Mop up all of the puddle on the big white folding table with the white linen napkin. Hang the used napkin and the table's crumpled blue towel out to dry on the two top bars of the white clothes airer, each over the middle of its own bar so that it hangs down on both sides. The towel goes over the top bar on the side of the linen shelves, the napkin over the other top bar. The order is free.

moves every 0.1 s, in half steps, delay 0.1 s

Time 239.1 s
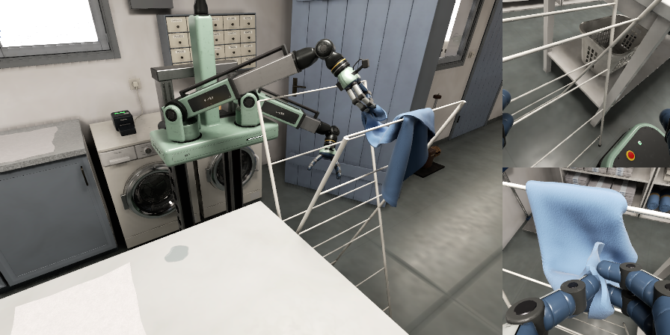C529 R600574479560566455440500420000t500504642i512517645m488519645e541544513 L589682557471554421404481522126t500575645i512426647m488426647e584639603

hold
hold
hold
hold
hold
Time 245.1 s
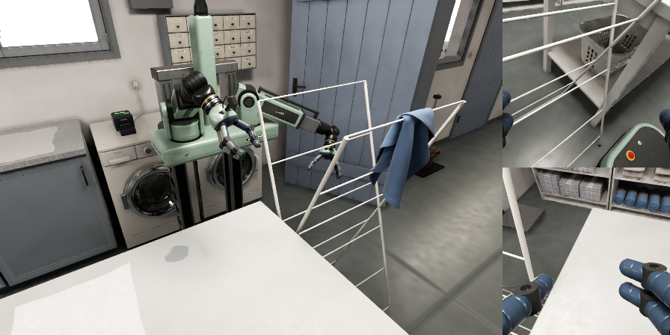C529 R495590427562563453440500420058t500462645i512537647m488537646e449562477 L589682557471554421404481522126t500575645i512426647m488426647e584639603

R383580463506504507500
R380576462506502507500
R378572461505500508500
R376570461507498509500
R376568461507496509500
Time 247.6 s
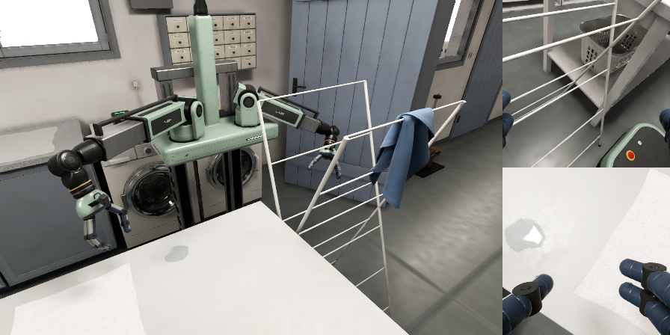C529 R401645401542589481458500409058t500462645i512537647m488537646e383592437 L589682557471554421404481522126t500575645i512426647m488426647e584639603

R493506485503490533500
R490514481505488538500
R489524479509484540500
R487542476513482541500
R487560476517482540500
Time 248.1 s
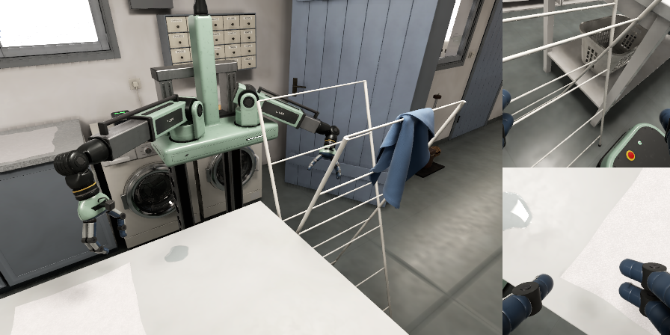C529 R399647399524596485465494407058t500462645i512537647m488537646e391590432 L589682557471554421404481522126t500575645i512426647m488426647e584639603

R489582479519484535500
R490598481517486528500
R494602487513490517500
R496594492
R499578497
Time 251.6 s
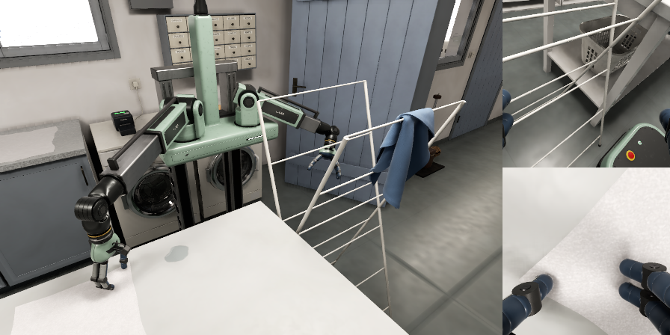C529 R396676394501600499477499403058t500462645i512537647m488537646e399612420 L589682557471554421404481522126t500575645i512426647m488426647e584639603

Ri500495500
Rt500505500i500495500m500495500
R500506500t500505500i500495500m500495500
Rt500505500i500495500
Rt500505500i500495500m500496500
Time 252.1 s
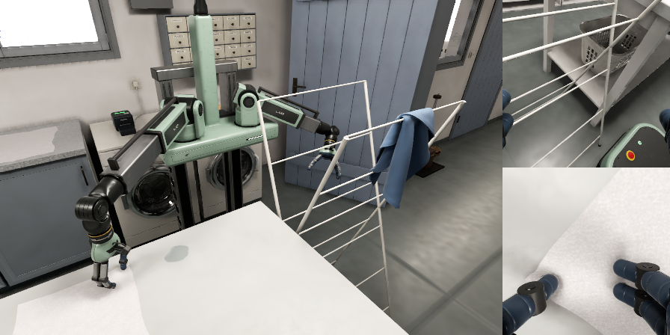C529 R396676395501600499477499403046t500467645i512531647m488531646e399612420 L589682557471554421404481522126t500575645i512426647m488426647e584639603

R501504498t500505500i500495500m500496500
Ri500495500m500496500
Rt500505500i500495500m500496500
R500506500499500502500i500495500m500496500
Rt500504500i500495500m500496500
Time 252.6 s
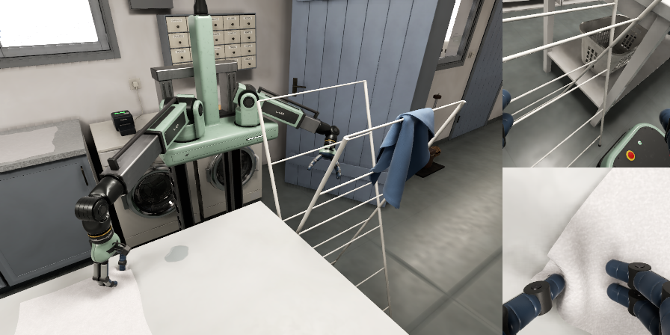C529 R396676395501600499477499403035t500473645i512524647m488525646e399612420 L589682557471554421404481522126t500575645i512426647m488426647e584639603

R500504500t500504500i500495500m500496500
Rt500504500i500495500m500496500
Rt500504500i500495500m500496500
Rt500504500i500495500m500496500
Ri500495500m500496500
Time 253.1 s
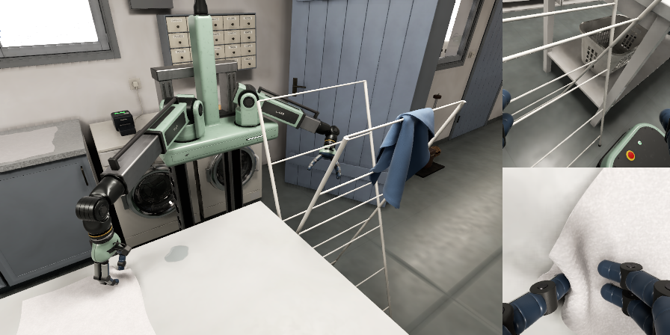C529 R396676395501600499477499403023t500478645i512518646m488520646e400612420 L589682557471554421404481522126t500575645i512426647m488426647e584639603

Rt500503500i500495500m500496500
R501506498t500498500i500495500m500496500
Ri500496500m500502500
Rt500497501i500496501
R500504500i500496500
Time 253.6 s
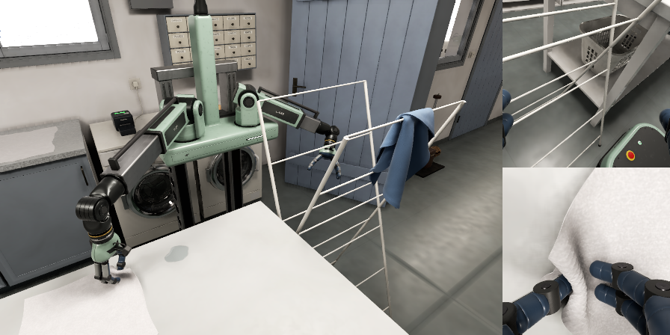C529 R396676394500600499477499403015t500480644i512511646m488515646e400612420 L589682557471554421404481522126t500575645i512426647m488426647e584639603

Ri500496500
Rt500498501i500495500
hold
Ri500496501
Ri500496501
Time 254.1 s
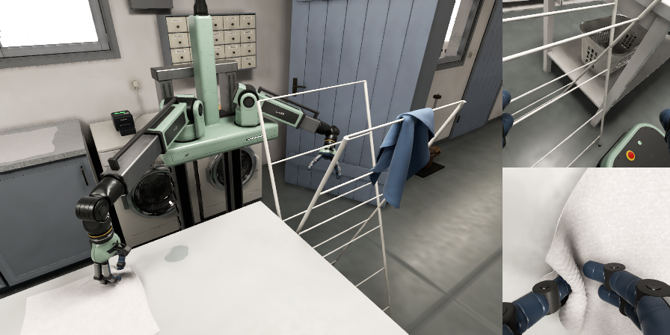C529 R396676394501600499477499403014t500480645i512505646m488518646e400612420 L589682557471554421404481522126t500575645i512426647m488426647e584639603

Rt500504499i500497498m500497499
Rt500514495i500491495m500489497
Rt500523490i500486491m500482493
R500504500t500521490i500486491m500483493
R500502500i500485492m500488495
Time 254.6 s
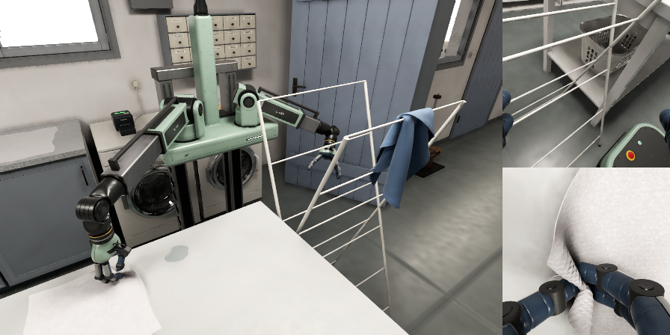C529 R396677394501600499477499403000t500488642i512498644m488509643e400613420 L589682557471554421404481522126t500575645i512426647m488426647e584639603

R500502500t500516492m500494498
hold
Ri500484492
Rt500517492m500494498
hold
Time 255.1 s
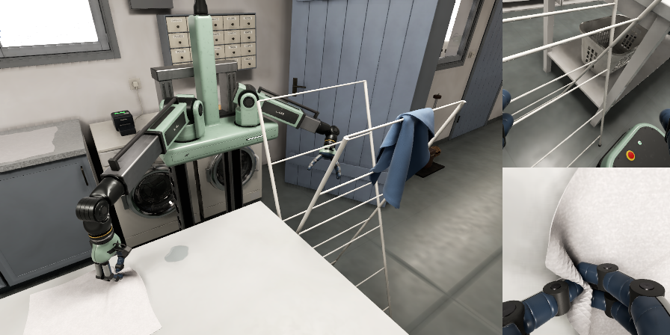C529 R396677395501600499477499403000t500490642i512499644m488503641e400613420 L589682557471554421404481522126t500575645i512426647m488426647e584638603

Ri500483492
R501502503m500493497
R512498515501506498500t500518491
R528494529500512496500i500483491
R549492546500518496500
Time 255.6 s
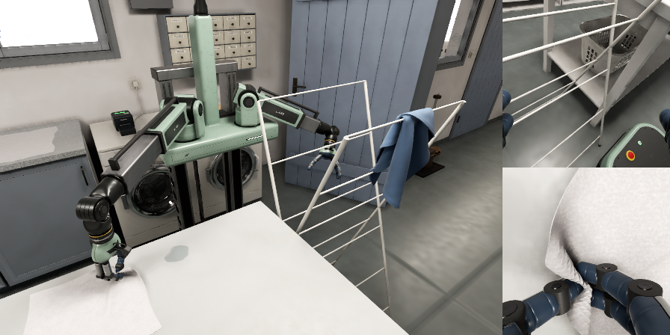C529 R396677395501600499477499403000t500490643i512499645m488503642e400613420 L589682557471554421404481522126t500575645i512426647m488426647e584639603

R567490556498520495500m500492496
R578490561498518493500i500482490
R582492560498514493500t500519490
R584494561501512492500
R585494559500510494500
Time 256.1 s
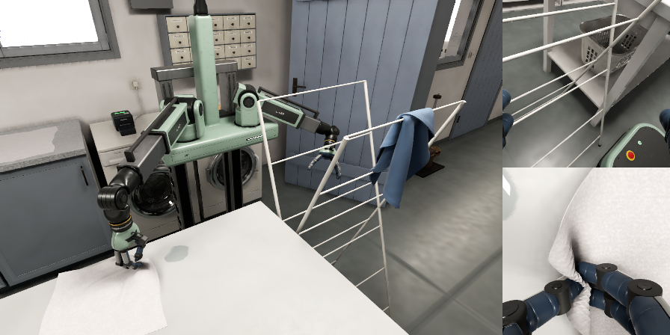C529 R409675405505600497465499406000t500491643i512499645m488503642e409611432 L589682557471554421404481522126t500575645i512426647m488426647e584638603

R586494557498508493500
R582496554498506493500
R574498548498504493500
R563498542498502493500
R557498536498502493500
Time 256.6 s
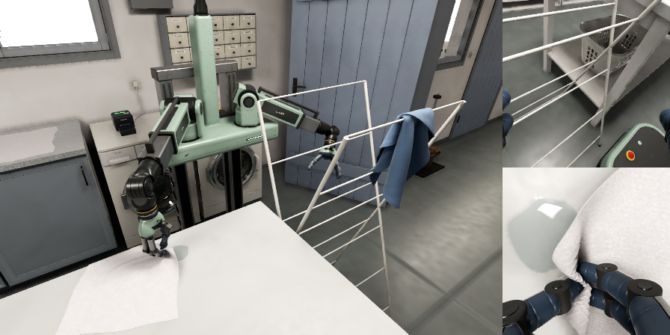C529 R425674417509600496460500408000t500491643i512499646m488503642e420610444 L589682557471554421404481522126t500575645i512426647m488426647e584638603

R553498535498504493500
R552498532
R550498531498506495500
R550498531498506495500m500491496
R552500532498506493500
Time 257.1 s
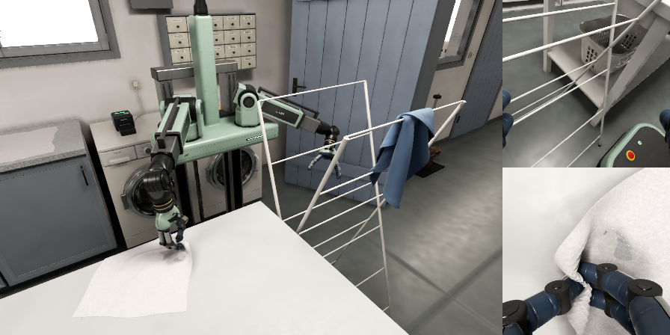C529 R437674424512599494458500409000t500491643i512499646m488503642e427610452 L589682557471554421404481522126t500575645i512426647m488426647e584638603

R551500534498506493500
R552500532498506493500
R550498531498506495500
R552498532498504495500
R552498532498504495500
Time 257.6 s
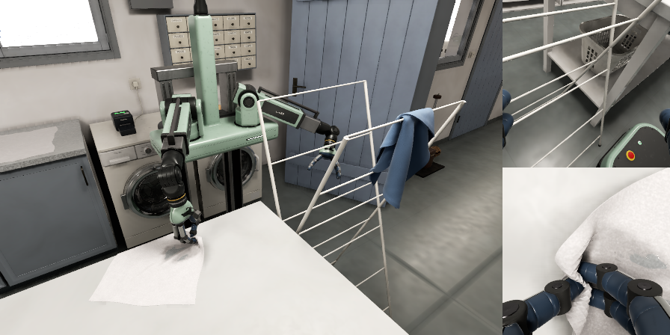C529 R447674430516598492454500411000t500491643i512499646m488503642e434611460 L589682557471554421404481522126t500575645i512426647m488426647e584638603

R551498534498504495500
R550498533498504495500
R550498531496504494500
R552500532496502492500
R552500532
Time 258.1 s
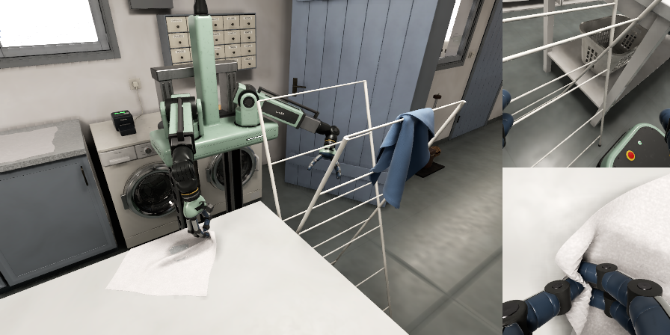C529 R457674437519598490452500412000t500491643i512499646m488503642e440611467 L589682557471554421404481522126t500575645i512426647m488426647e584638603

R552500532498500495500
R552498532498498495500
R553498530498496495500
R553498530498494493500
R554498528498490495500
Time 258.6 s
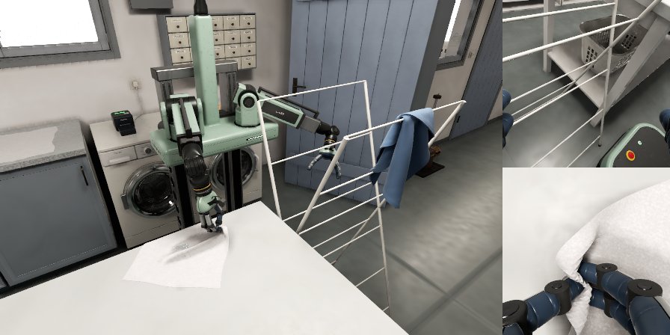C529 R468674443523597488452500412000t500491643i512499645m488503642e446611474 L589682557471554421404481522126t500575645i512426647m488426647e584638603

R554498526499488497500
R552498526499486497500
R554498526499486497500
R554498526500484496500
R554498526500482496500
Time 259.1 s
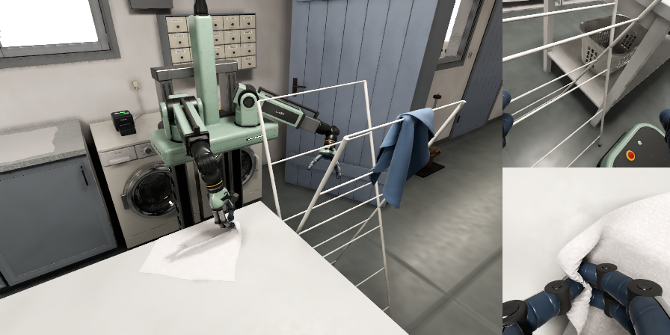C529 R479674449526596489459500409000t500491643i512499645m488503642e453611478 L589682557471554421404481522126t500575645i512426647m488426647e584638603

R555498524498480493500
R555498524497478490500
R555498524497478490500
R552498526498476489500
R553498524497476490500
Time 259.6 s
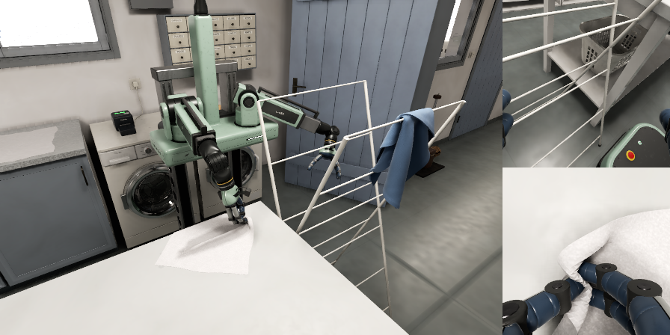C529 R490674454531595491472500404000t500491643i512499645m488503642e459611481 L589682557471554421404481522126t500575645i512426647m488426647e584639603

R549498522499478491500
R537498516498484493500
R520498509500490496500
hold
R502500501
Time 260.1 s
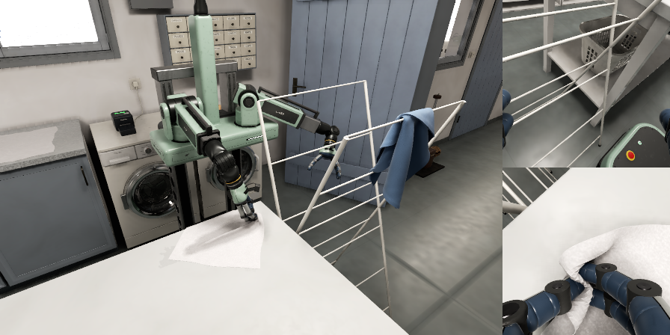C529 R499673458537593494485500401000t500491643i512498645m488503642e463612483 L589682557471554421404481522126t500575645i512426647m488426647e584639603

hold
hold
hold
hold
R497482497500498496500
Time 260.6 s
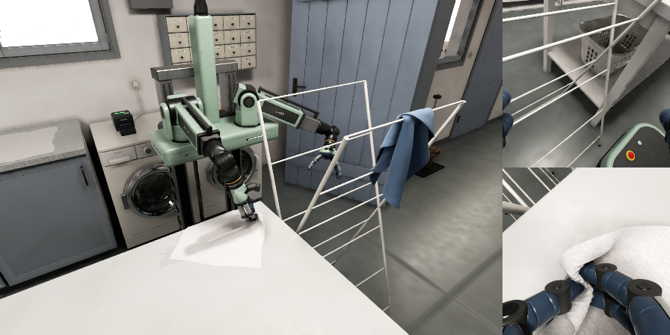C529 R499674459538592495486500401000t500491643i512498645m488503642e463612483 L589682557471554421404481522126t500575645i512426647m488426647e584639603

R496464492500494489500
R497432486499488485500
R496404482499482480500
R497380480498480476500
R496366482498482470500
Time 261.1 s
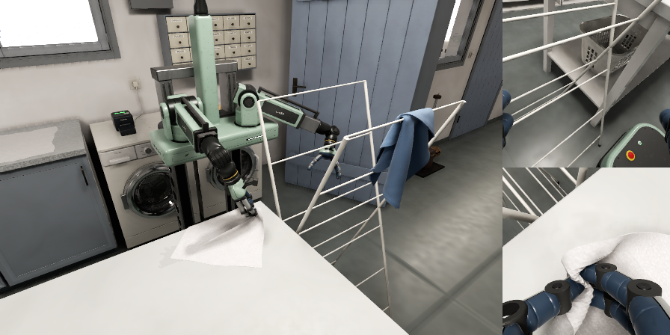C529 R499665457544590497491501400000t500491643i512498645m488503642e460607481 L589682557471554421404481522126t500575645i512426647m488426647e584639603

R498362482499484463500
R499362485499486457500
R499366485500490453500
R501370485499494455500
R503366486500496464500
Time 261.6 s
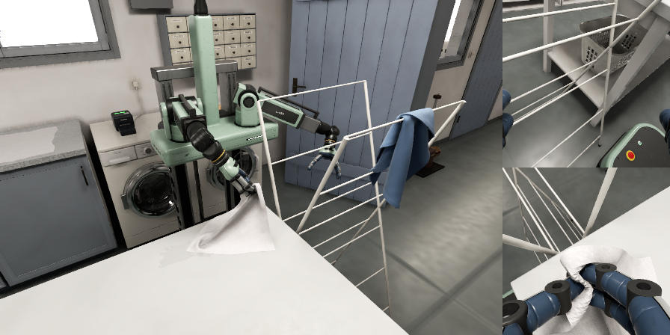C529 R499638454565576502502500400000t500491643i512498645m488503642e451593476 L589682557471554421404481522126t500575645i512426647m488426647e584639603

R507362488501500475500
R512356492501506485500
R517356495502512490500
R523356500501518492500
R528358504500522494500
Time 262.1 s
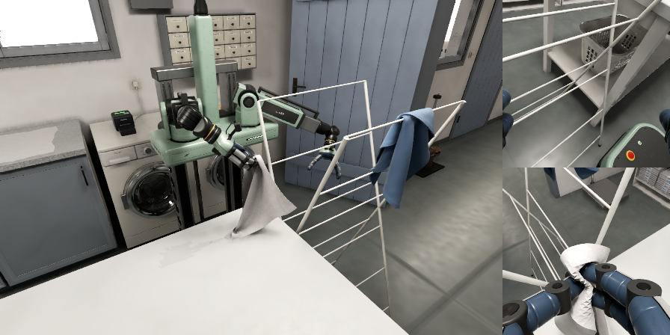C529 R501610452577564501501500400000t500491643i512498645m488503643e446577474 L589682557471554421404481522126t500575645i512426647m488426647e584639603

R533358508500526494500
R536358511498530495500
R540360513498532495500
R545362517500534496500
R552364521500534496500
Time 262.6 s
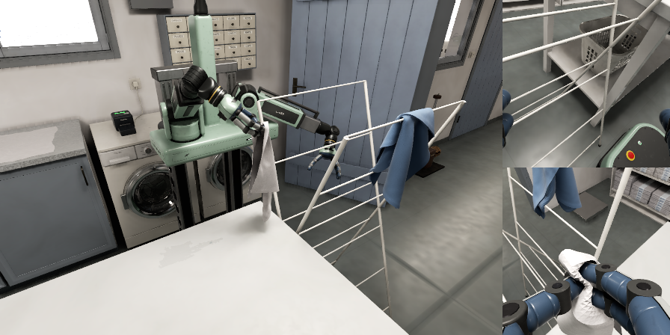C529 R507582453578562486483500402000t500491643i512498645m488503643e451556482 L589682557471554421404481522126t500575645i512426647m488426647e584639603

R559368526500534496500
R569376534500528496500
R578386542500522496500
R588406556
R595424571499502497500
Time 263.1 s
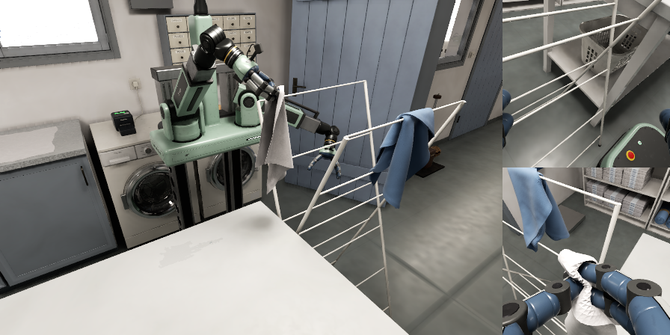C529 R520556458574560470462500407000t500491643i512498645m488503643e463536492 L589682557471554421404481522126t500575645i512426647m488426647e584639603

R599442585500494500500
R598454594500488500500
R596464599500484500500
R594470603501480498500
R593474607501478498500
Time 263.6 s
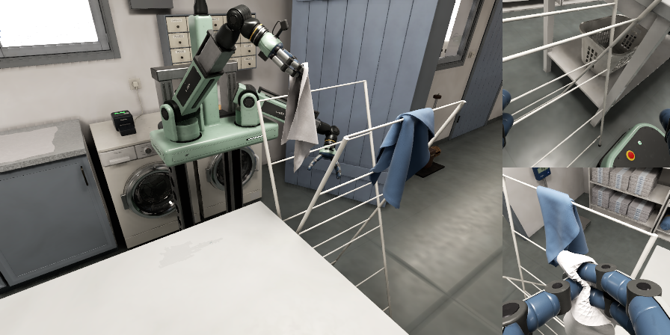C529 R539544475575560472465500407000t500491643i512498645m488503643e479525504 L589682557471554421404481522126t500575645i512426647m488426647e584638603

R590476608501476498500
R590480608500474500500
R590484608500472500500
R590486610501470498500
R588490609501468498500
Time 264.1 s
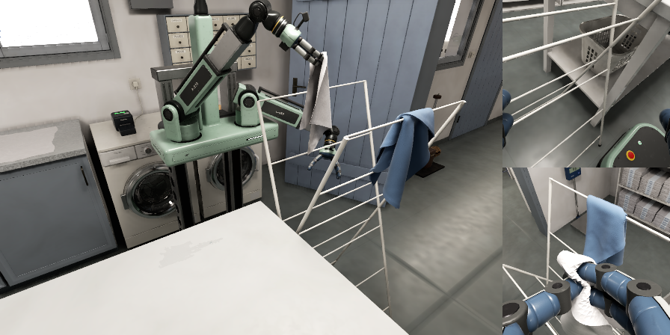C529 R558540497579560484480500402000t500491643i512498645m488503643e493520515 L589682557471554421404481522126t500575645i512426647m488426647e584638603

R581492604501468498500
R574494593500470500500
R558496575500476500500
R542498554501482498500
R524498532501488498500
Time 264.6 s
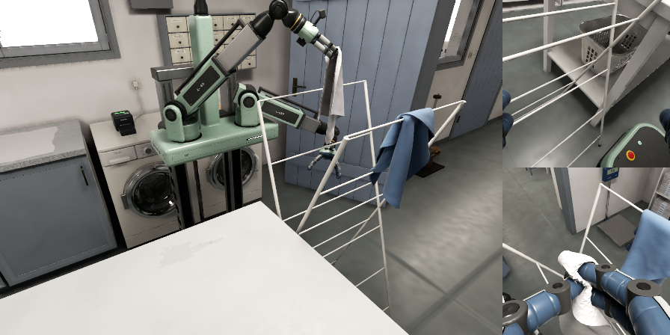C529 R574538518580560500500500400000t500491643i512498645m488503643e507518523 L589682557471554421404481522126t500575645i512426647m488426647e584638603

hold
hold
hold
hold
hold
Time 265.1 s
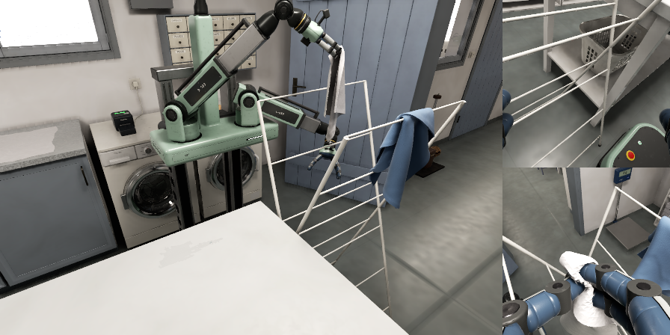C529 R577538522581559504505500400000t500491643i512498645m488503643e510518525 L589682557471554421404481522126t500575645i512426647m488426647e584639603

hold
R497498497
R498498495
hold
hold
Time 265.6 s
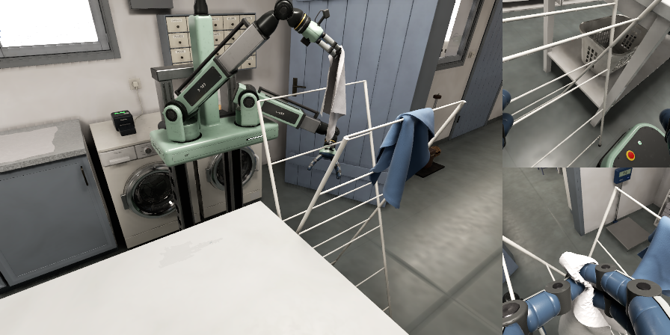C529 R577538522581559504506500400000t500491643i512498645m488503643e510518525 L589682557471554421404481522126t500575645i512426647m488426647e584639603

hold
hold
hold
hold
hold
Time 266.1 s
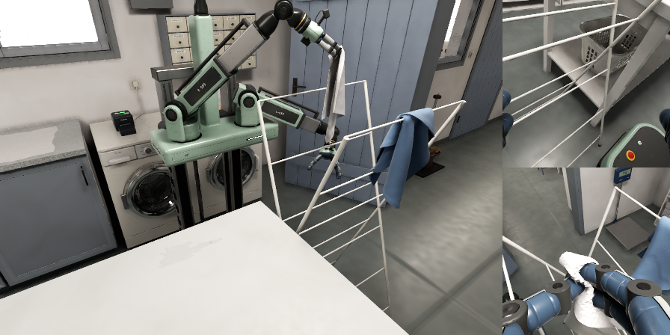C529 R577538522581559504505500400000t500491643i512498645m488503643e510518524 L589682557471554421404481522126t500575645i512426647m488426647e584639603

hold
hold
hold
hold
hold
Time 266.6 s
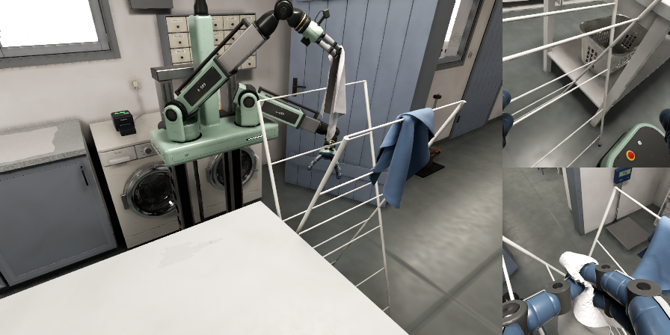C529 R577538522581559504505500400000t500491643i512498645m488503643e510518524 L589682557471554421404481522126t500575645i512426647m488426647e584639603

hold
hold
hold
hold
hold
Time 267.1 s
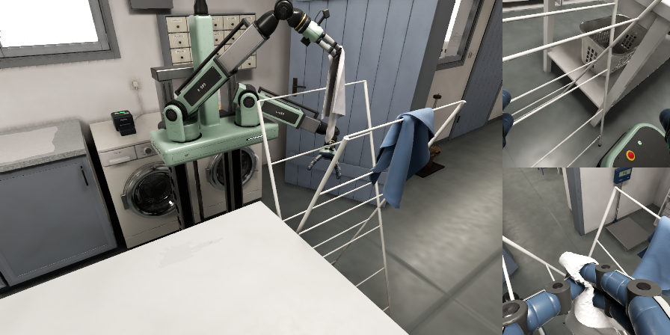C529 R577538522581559504505500400000t500491643i512498645m488503643e510518524 L589682557471554421404481522126t500575645i512426647m488426647e584639603

hold
hold
hold
hold
hold
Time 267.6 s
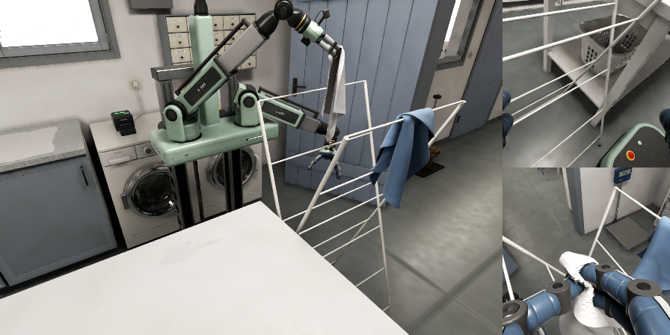C529 R577538522581559504505500400000t500491643i512498645m488503643e510518524 L589682557471554421404481522126t500575645i512426647m488426647e584639603

hold
hold
hold
hold
hold
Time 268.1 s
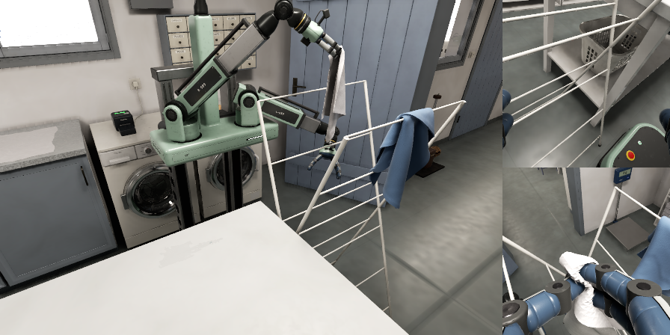C529 R577538522581559504505500400000t500491643i512498645m488503643e510518524 L589682557471554421404481522126t500575645i512426647m488426647e584639603

hold
hold
hold
hold
hold
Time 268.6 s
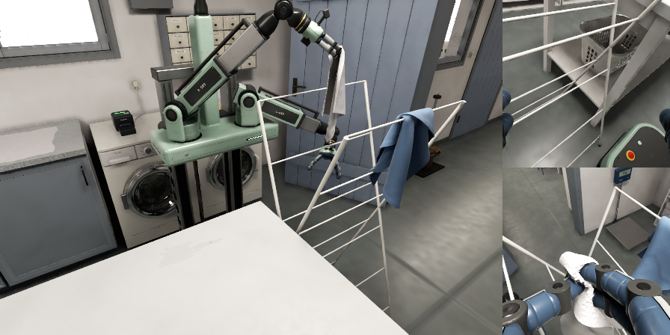C529 R577538522581559504505500400000t500491643i512498645m488503643e510518524 L589682557471554421404481522126t500575645i512426647m488426647e584639603

hold
hold
hold
hold
hold
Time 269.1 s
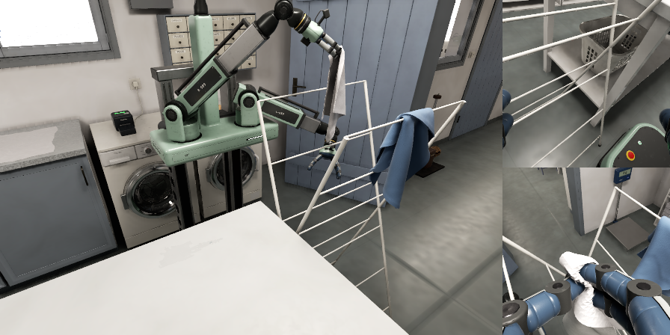C529 R577538522581559504505500400000t500491643i512498645m488503643e510518524 L589682557471554421404481522126t500575645i512426647m488426647e584639603

hold
hold
hold
hold
hold
